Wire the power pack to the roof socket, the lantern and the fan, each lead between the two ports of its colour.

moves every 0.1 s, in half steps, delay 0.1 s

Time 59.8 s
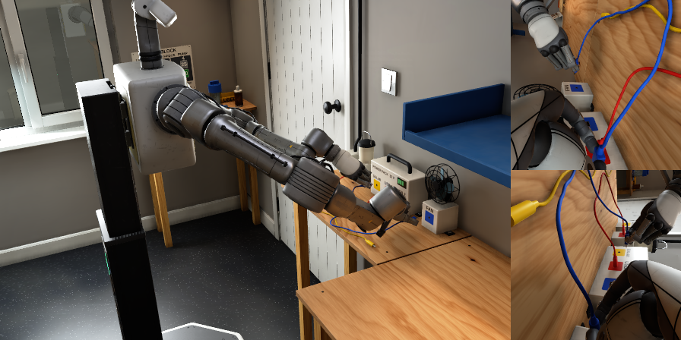C521 R608692610572564526466499594000t518540622i519562623m507548567r489547561e525613527 L585688670565571527462500593002t518462622i519435624m507451568r489454560e474641730

R524506512498496499500t503526487i505476485 L507506498t502480492i504519490m500499499r499499499
R512500508t502523489i504478487r500500499 Lt502485494i503514493m500499498
Rt501518492i503483491m500501499 L497498501t501487495i502512494m500500499
Rt501513495i502488494 Lt501487495
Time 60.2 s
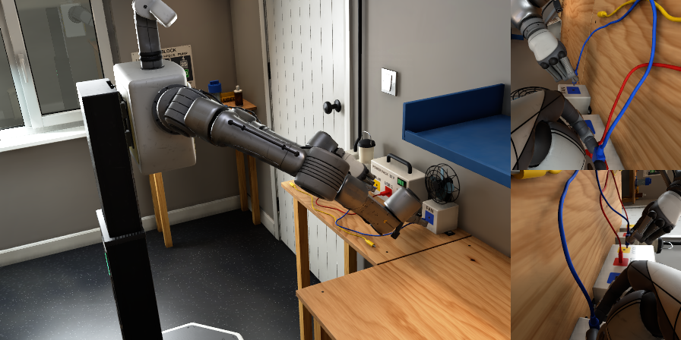C521 R613693612571564528463500593000t518541622i520562624m507549567r489547560e528613532 L587689669566571526464500593003t518462622i519435624m507450566r488453559e474641729

Rt501513495 Lt501487495m500501501r500500501
Rt501513495
Rt501513495m500499501
R495498503
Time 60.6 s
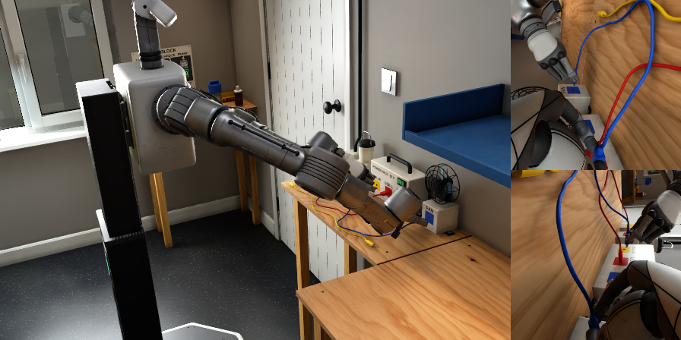C521 R613693612571564528463500593000t518541622i521563624m507549567r489547560e528613532 L587689669566571526464500593003t518462622i518434624m507452567r488453560e474641729

L495496503
hold
hold
hold
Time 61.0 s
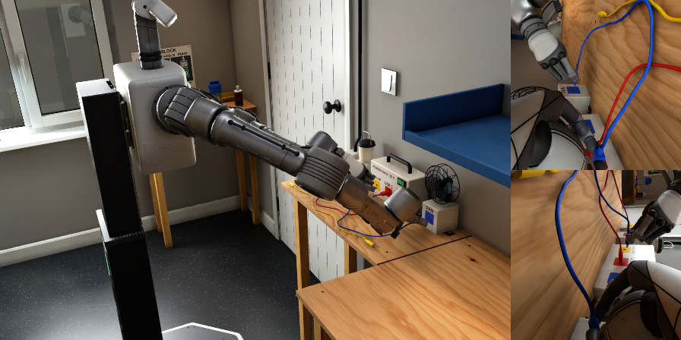C521 R613694612571564528463500593000t518541622i521563624m507548567r489547560e528613531 L586689669566571526464500593003t518462622i518434624m507452567r488453560e474641730

R501496503
R505494504
R507494504
R505496504
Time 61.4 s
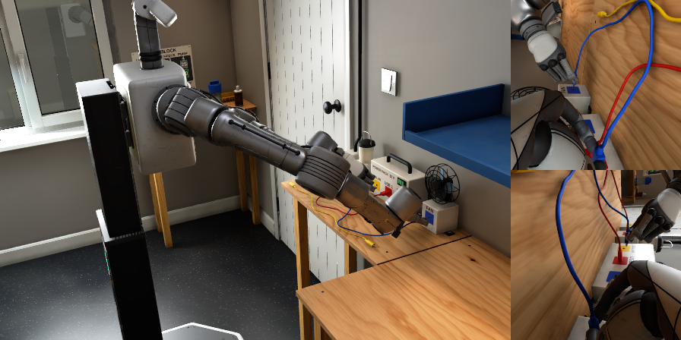C521 R614693613571564528463500593000t518541622i521563624m507548567r489547560e529612533 L586689669566571526464500593003t518462622i518434624m507452567r488453560e474641730

R503496503
R503496503
hold
R501498504
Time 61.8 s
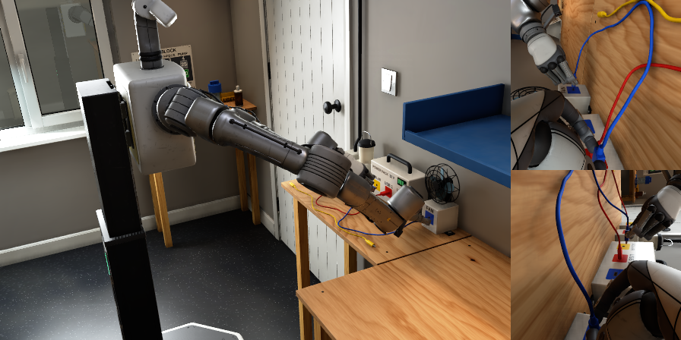C521 R615693613571564528463500593000t518541622i521563624m507548567r489547560e529612534 L586689669566571526464500593003t518462622i518434624m507452567r488453560e474641730

R501498503
R503496503
R503496503
R503498505
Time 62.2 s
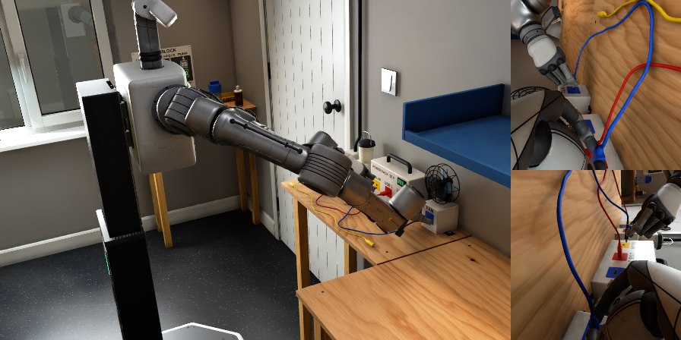C521 R616693614571564528463500593000t518541622i521563624m507548567r489547560e530612535 L586689669566571526464500593003t518462622i518434624m507452567r488453560e474641730

R505498506501504498500
R506498506503506497500t503516493i501485492
R508500507503506499500t504519491i502482490
R510500507501504498500t504521490i503480489
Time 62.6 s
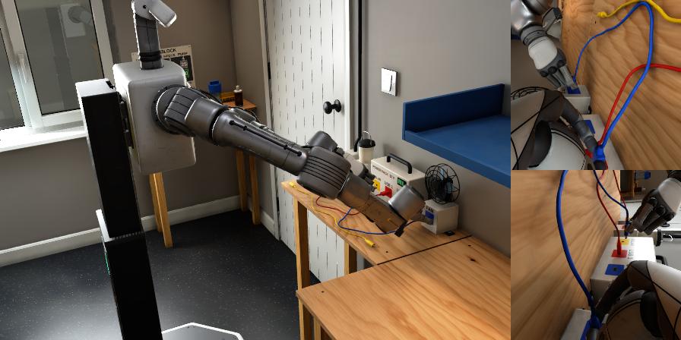C521 R617693614573563527466499594000t518540622i519562623m507548567r489547560e529615535 L586689669566571526464500593003t518462622i518434624m507452567r488453560e474641730

R515498507t504524488i505478487
R515498507t504527487i505476485
R511498506t505528486i506474484
Rt503527487i506474483
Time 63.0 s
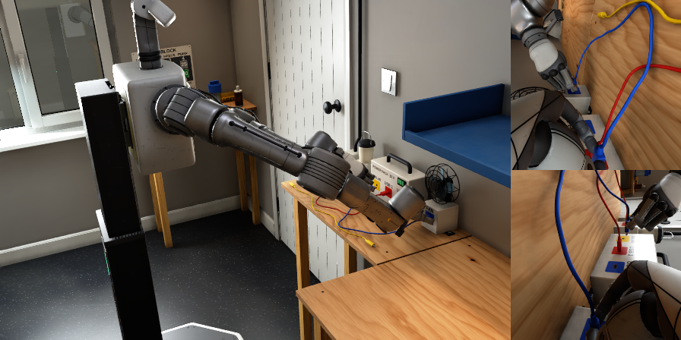C521 R618693615573563526467499594000t518540622i519562623m507548567r489547560e530615536 L586689669566571526464500593003t518462622i518434624m507452567r488453560e474641729

R511498505t503527486
Rt503528486
Rt503528487
Rt503528487
Rt503528487 L501500503
Rt503528487
Rt503528487
Rt503528487 L499500502
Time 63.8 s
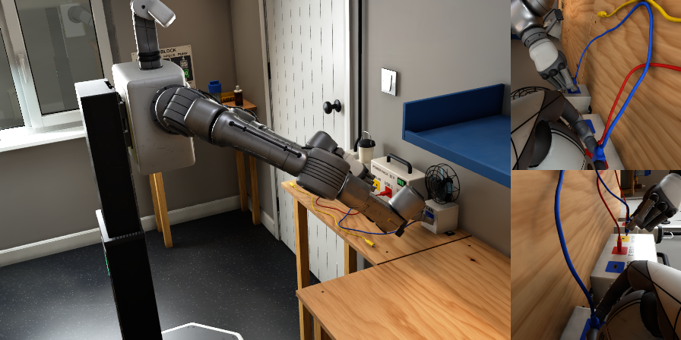C521 R618693615573563526467500594000t518540621i519562623m507548567r489547560e530615537 L586689669566571526464500593003t518462622i518434624m507452567r488453560e475641729

Rt503528487
Rt503528487
R509496505t503528487
R503496503t503528487
R499496502t503528487
R496496499t503528486
R494494500t504528486
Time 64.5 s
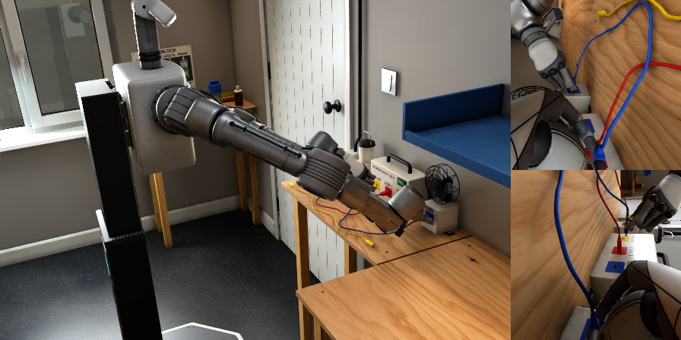C521 R618693615573563526467500594000t518540622i519562623m507548567r489547560e529615536 L587689670566571526464500593003t518462622i518434624m507452567r488453560e474641730

R494496500t503528486
Rt503526488i505476485
Rt503525488i505477486
Rt502520491i504481489
R496496501t502517492i503483491
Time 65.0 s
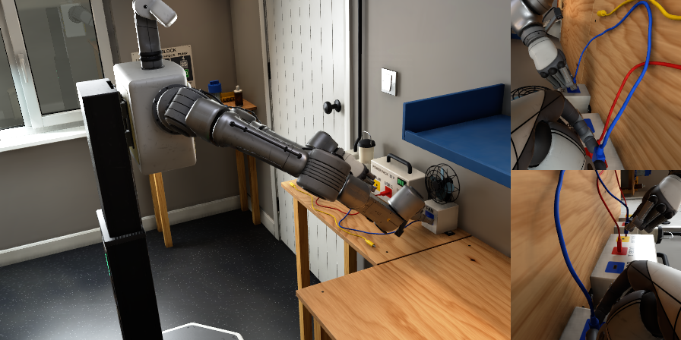C521 R618693615573563526467500594000t518540622i519562623m507548567r489547560e529615535 L587689670566571526464500593003t518462622i518434624m507452567r488453560e474641730

Rt502517493i503484492
Rt501515494i502486493 L494496498
Rt502517493i502483491
Rt501513494i502487493 Lt501487495i502512495
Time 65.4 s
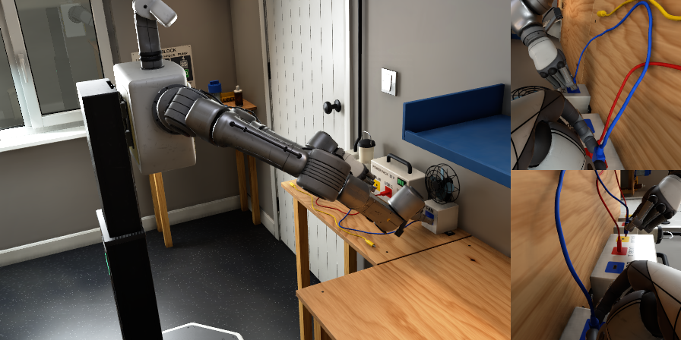C521 R618693615573563526467500594000t518540622i519562624m507548567r489547560e529615535 L586689669566571526464500593003t518462622i518434624m507452567r488453560e474641730

Rt502514493i503486492 Lt501487495
Rt501513494i502487493 Lt501487495
Rt501510496i502490495 Lt501487495
Rt500503499i500497499 Lt501487495
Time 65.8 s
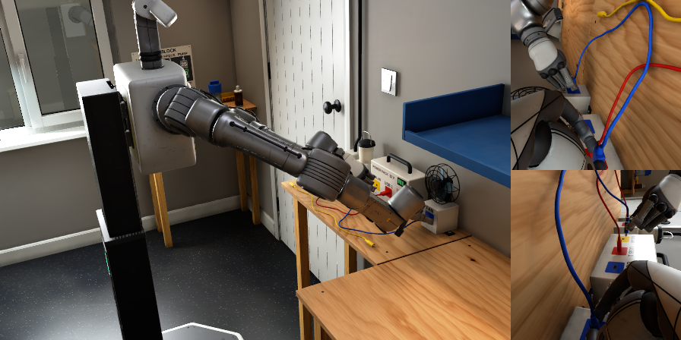C521 R618693615573563526467500594000t518540622i519562623m507548567r489547560e529615535 L586689669566571526464500593003t518462622i518434624m507452567r488453560e474641730

Rt500500501i500501500 Lt501487495
Rt500499500 Lt501487495
Lt501487495
Rt500499499i500500499 Lt501487495
Rt500497500i500502500 Lt501487495
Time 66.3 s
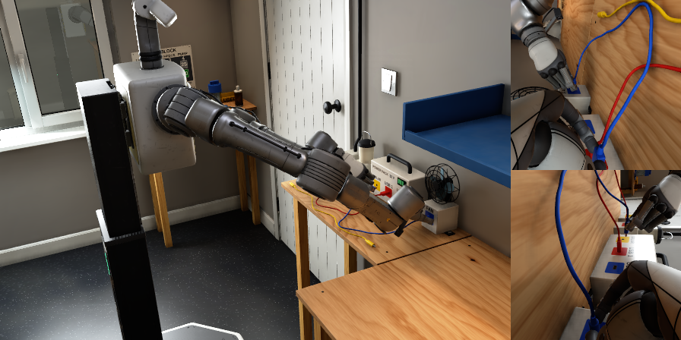C521 R618693614573563526467500594003t518538622i519564624m507548567r489547560e529615535 L586689669566571526464500593003t518462622i518434624m507452567r488453560e474641730

Rt499493500i499507500m500499504r500499503 Lt501487495
Rt499492500i499508500m500499506r500497506 Lt501487495
Ri499505500m500500506r500497508 Lt501487495
Rm500500507r500498507 Lt501487495
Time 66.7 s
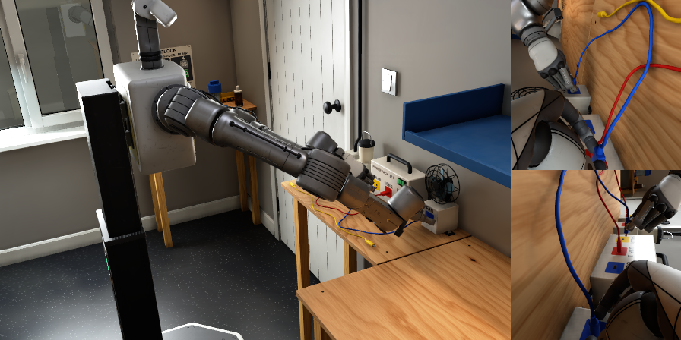C521 R618693614573563526467500594014t516530622i518572624m507548573r489544566e529615535 L586689669566571526464500593003t518462622i518434624m507452567r488453560e474641730

Rm500500506r500500505 Lt501487495
Rm500499505r500500503 Lt501487495
Lt501487495
R496494501 Lt501487495
R490482499 L498494499t501487495
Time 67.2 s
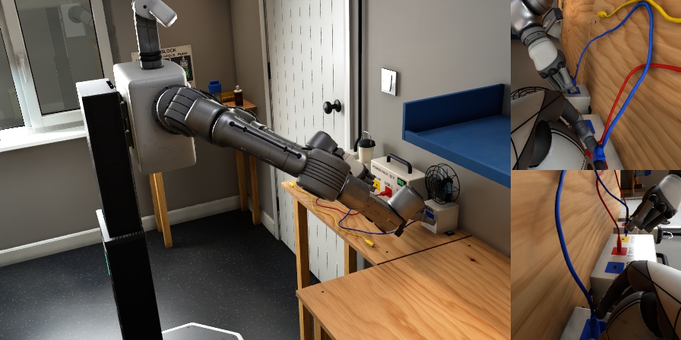C521 R618693614573563526467500594014t516529622i518572624m507546580r489543571e529615535 L586689669566571526464500593003t518462622i518434624m507452567r488453560e474641730

R487464494 L499490496t501487495
R485450481499500502500 L504478480t501487495
R484444464499498504500 L508470461499498497500t501487495
R489458436498498508500 L513478437497498495500t501487495
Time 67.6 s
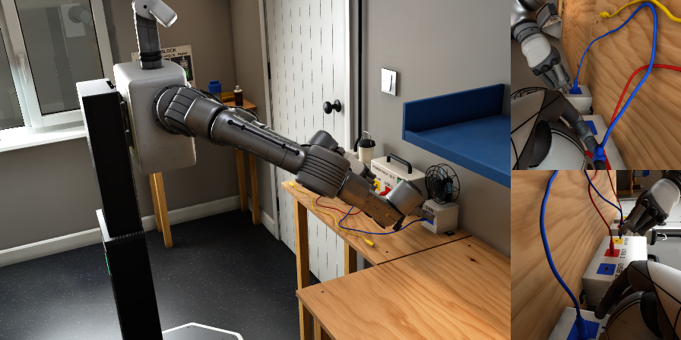C521 R615685612573563526467500594014t516529622i518572624m507546580r489543571e528607528 L587686666566570526464500593003t518462622i518434624m507452567r488453560e476640727

R495478415497496510500 L518496424498496493500t501487495e520516429
R504504407497496510500 L520514422498496493500t501486494i502514494e516520417
R510522415497496510500 L523526434497498495500t501483493i503517492e510522413
R515528440498498508500 L525532455497498495500t502480491i504519490e508516421
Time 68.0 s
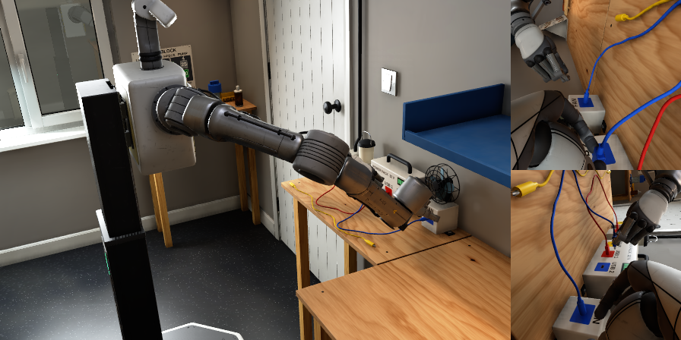C521 R615683594568568526465500594014t516529622i518572624m507546580r489543571e527599525 L592687651568568526461503592003t518462622i518434624m507452567r488453560e480644711

R515528465496498505500 L527532475t502478489i504522488
R511518485 L525520493t503475488i504524486
R505508497 L522508505t503473487i501526484
L510500507t503475488i503524486
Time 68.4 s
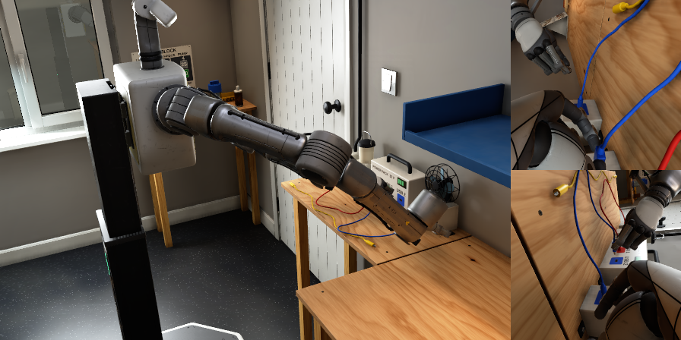C521 R619689587565571526463500593014t516529622i518572624m507546580r489543571e529602528 L598693646569568526461504592002t518461621i520435624m507452567r488453560e482644701

R496498501 Lt503480491i503519490m500499499r500500499
Lt502485494i502514494
Lt502487495i502512495
Lt502487495m500500501
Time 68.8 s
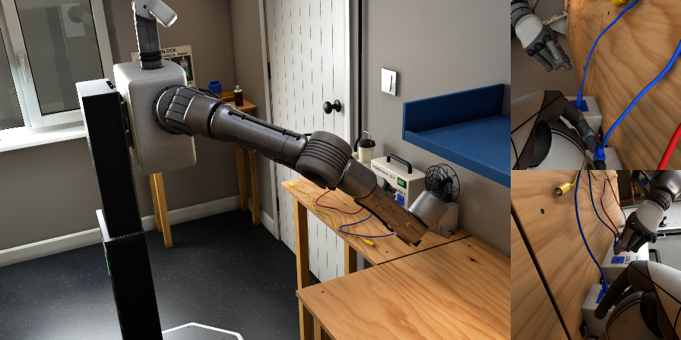C521 R619689587566571526463500593014t516529622i518572624m507546580r489543571e529602528 L599693647569567526461504592003t518462622i519434624m507451566r488453559e482643701

L501496503t502487495r500500501
L505494506
L505494506
L503496505
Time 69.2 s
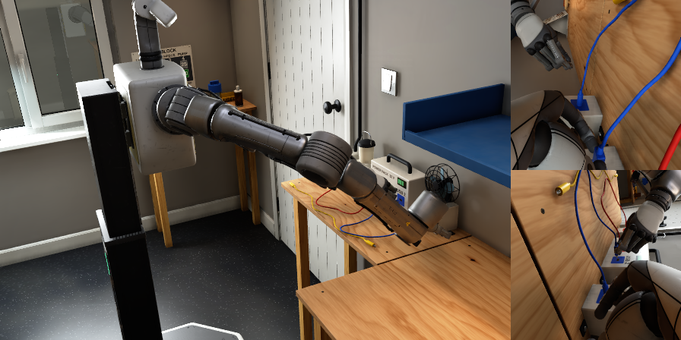C521 R619689587566571526463500593014t516529622i518572624m507546580r489543571e529602528 L600692647569567526461504592003t518462622i519434624m507451567r488453560e483642701

L501498503
L501498503
L501498503
hold
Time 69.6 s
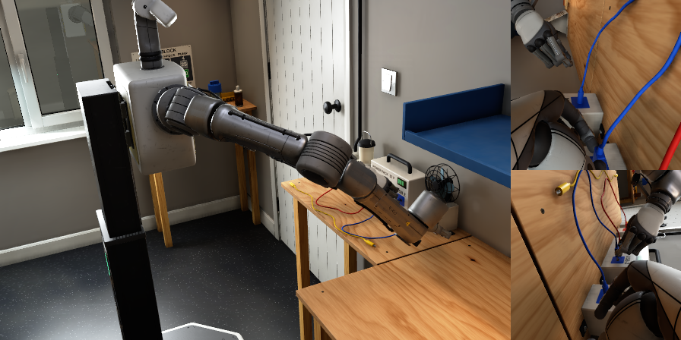C521 R619689587566571526463500593014t516529622i518572624m507546580r489543571e529602528 L602692648569567526461504592003t518462622i519434624m507451567r488453560e484642700

L501496503
L501496503
L501498503499500497500
L503498503
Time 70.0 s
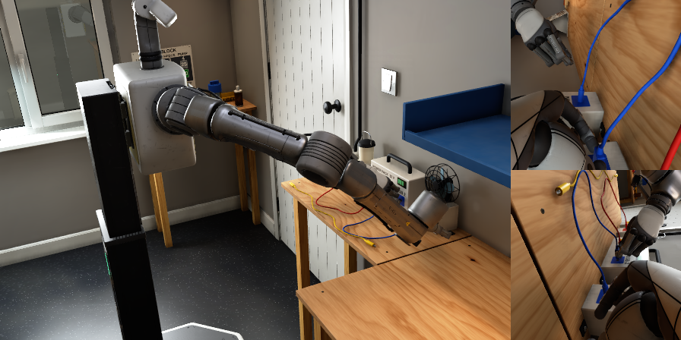C521 R619689587566571526463500593014t516529622i518572624m507546580r489543571e529602528 L602692648569567526461505592003t518462622i519434624m507451567r488453560e484641700

L505498506497498495500
L506500506497498491500t502484494i502515493
L508502507497498491500t503481492i503518491e498504480
L510502507t503479491i504520490
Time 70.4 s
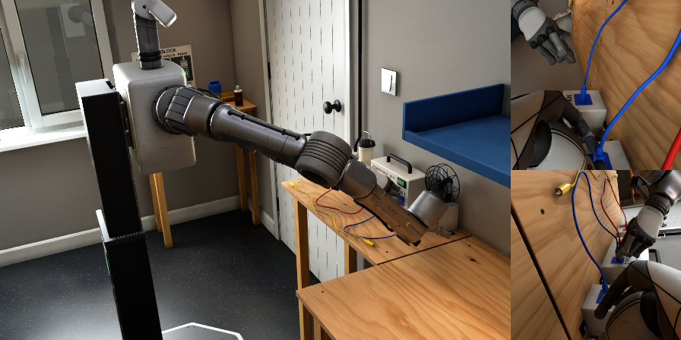C521 R618689587566571526463500593014t516529622i518572624m507546580r489543571e529602528 L603692648572565525460508591003t518462621i518435624m507451567r488453560e482644698

L512502508t503476489i504522488
L514502509t504473487i505524486
L510500507t504472487i505525485
Lt503473489i505526484
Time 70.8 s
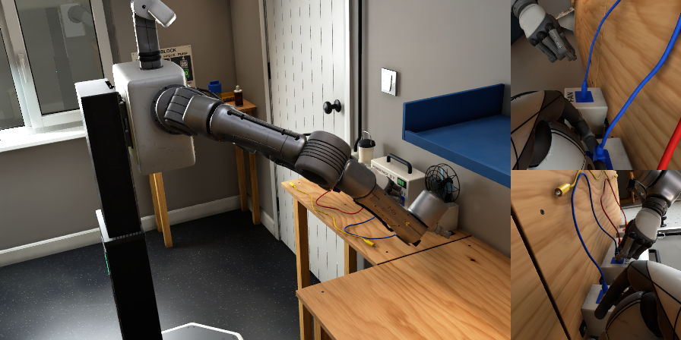C521 R618689587566571526463500593014t516529622i518572624m507546580r489543571e529602528 L605693649573564525460509591003t518462621i520435623m507451567r488453560e483643697

Lt503473489
Lt503473488
Lt503472488
Lt503472488
R499498502 Lt503472488
Lt503472488
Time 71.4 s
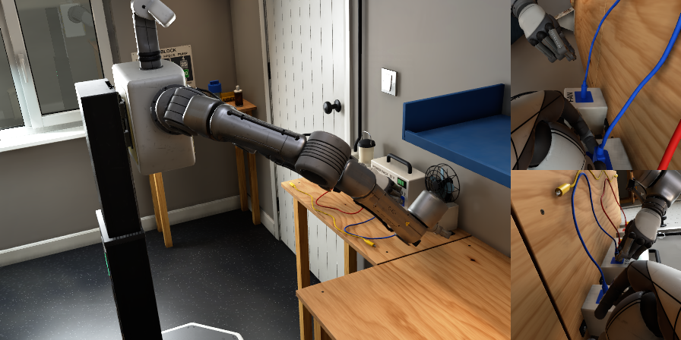C521 R619689587566571526463500593014t516529622i518572624m507546580r489543571e529602528 L605693649573564525460509591004t518463621i519436623m507451567r488453560e483643697

Lt503472488
R499498502 Lt503472488
Lt503472488
Lt503472488
L506498508t503472488
L502498507t503472488e508490500
L499498504t503472488e507490504
L495496503t503472488e505494504
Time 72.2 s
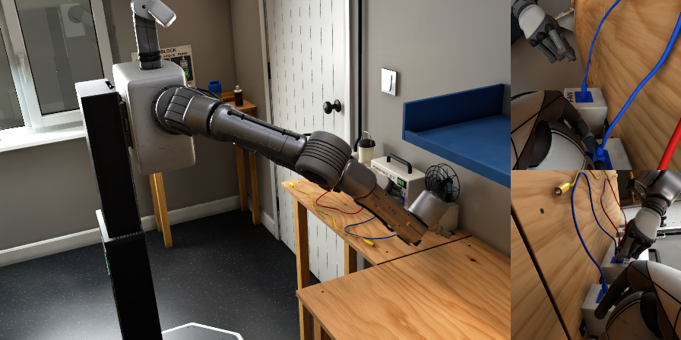C521 R619689587566571526463500593014t516529622i518572624m507546580r489543571e529603528 L605693649573564525460509591003t518463621i519435623m507451567r488453560e483642698

L493496502t503472488e504496501
Lt503472487e503496499
Lt503475488i505524485
Lt502480492i504520489m500500499r500500499
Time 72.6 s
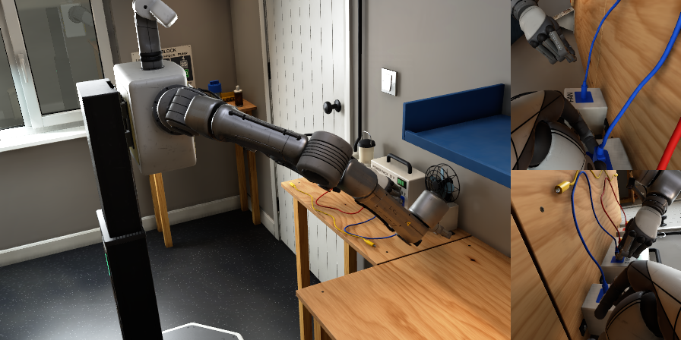C521 R619689587566571526463500593014t516529622i518572624m507546580r489543571e529602528 L604693649573564525460509591003t518462622i518435623m507451567r488453560e484642699

Lt501486495i503515493
Lt501488496i502513494
Lt501488496
R496496501 Lt501488495m500500501r500500501
Lt501488495
Lt501488495
Lt501486495i502514493
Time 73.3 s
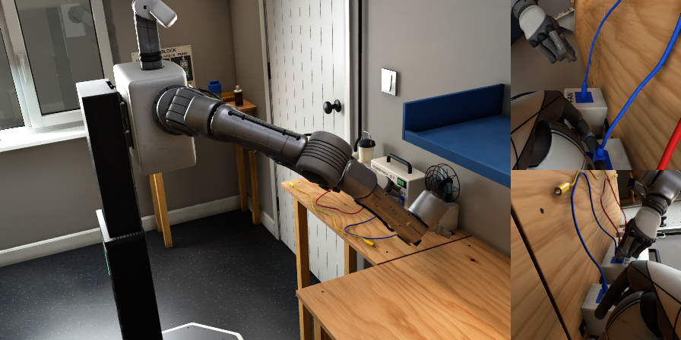C521 R619689587566571526463500593014t516529622i518572624m507546580r489543571e529602528 L604693649573564525460509591005t517464622i518434624m507451567r488453560e483642699

Lt501487496i502513494
Lt501491497i502510496
Lt500497499i500504499
Lt500501500i499500500
R496498501
Lt500501500i501499500
Li501499499
Lt499503499i500497499
L496498501t499505499i499495499m500501504r500502503
Lt499505500i499495500m500501506r500501505
Li499498500m500500506r500501506
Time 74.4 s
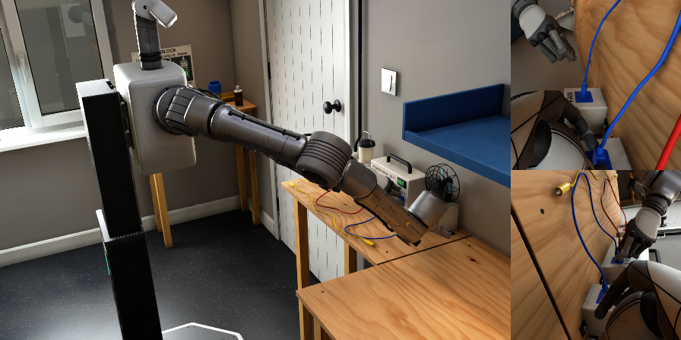C521 R619689587566571526463500593014t516529622i518572624m507546580r489543571e529602528 L604693649573564525460509591012t517468621i518429623m507452570r488454562e483642700

Lm499500506r501501506
Lm499501506
R496496501 L496494501m500501505r500502504
R491494503500502500500 L490478499m500500502
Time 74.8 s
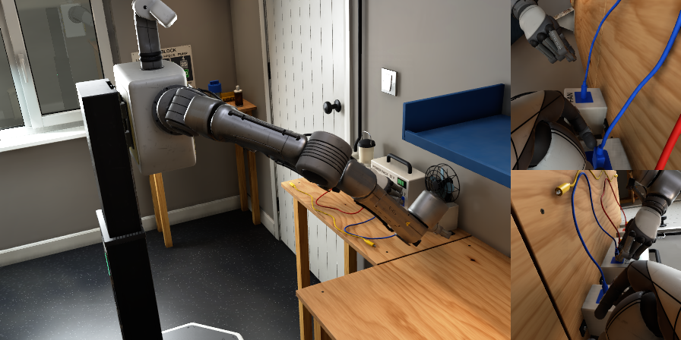C521 R619689587566571526463500593014t516529622i518572624m507546580r489543571e529602528 L604693649573564525460509591014t516470622i518428623m506453578r489455569e483642700

R486490506500506500500 L483462501m500500502r500501502
R472488510501516498500 L475458513
R457486516503526497500 L471462526502500501500i500501500
R448486519501534496500 L468470540
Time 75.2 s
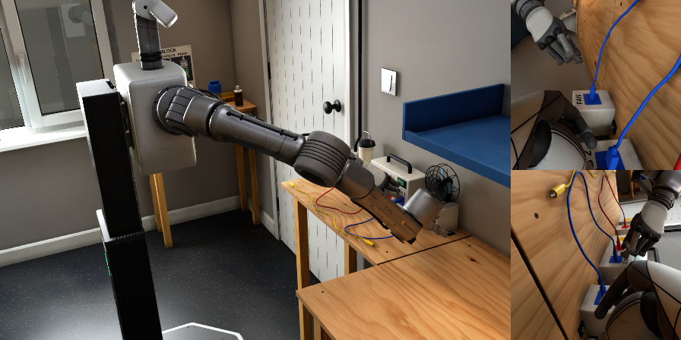C521 R615688588568570520471500596014t516529622i518572624m507546580r489543571e523602520 L601686650573564526460509591013t516470622i518428623m507453580r489457571e483641710

R447488521501536498500 L469478547502502501500
R450492520501538498500 L471484554502502501500
R453496517501538496500 L472488556502502501500
R456496513499540496500 L471492558502502501500e486480558
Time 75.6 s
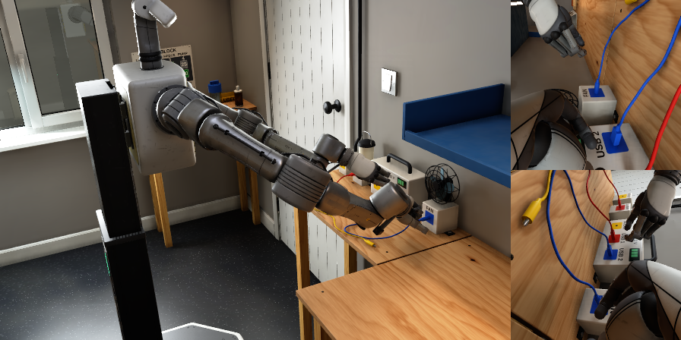C521 R604686591571570502498499600014t516529622i518572624m507546580r489543571e508619511 L594682660573564526461507592013t516470622i518428624m507453580r489457571e479639724

R458498514499540496500 L471494558503500503500e485478556
R457498516499540496500 L473496559e484482552
R457502518499540496500 L473498561502502501500e480486550
R458502520499540496500 L475498561502502501500e476486549
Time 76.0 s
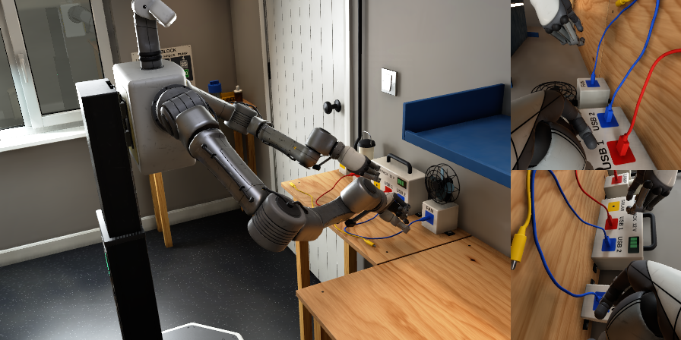C521 R595686593570569481527499596014t516529622i518572624m507546580r489543571e496639515 L589681673572564527461505592013t516470622i518428624m507453580r489457571e474635737

R458502520499540496500 L475500561
R458504520499540496500 L474504563502500501500
R458506520497540495500 L473504565504502501500
R460506521497540495500 L475506566
